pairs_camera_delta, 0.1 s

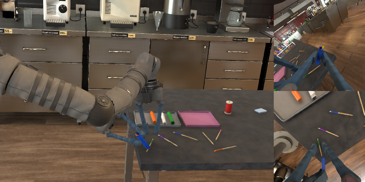R 56 149 1494, 7 98 17, 95 -2 -31, 19. L 10 167 1381, 86 47 -21, -51 79 -33, 14. Camera 699, 7 -94 -35

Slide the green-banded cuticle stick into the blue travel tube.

R: position x=+1 y=+13 z=+3 | L: position x=+0 y=+7 z=+3 rotation rx=+0.0 ry=-0.5 rz=-0.2 grip=-13
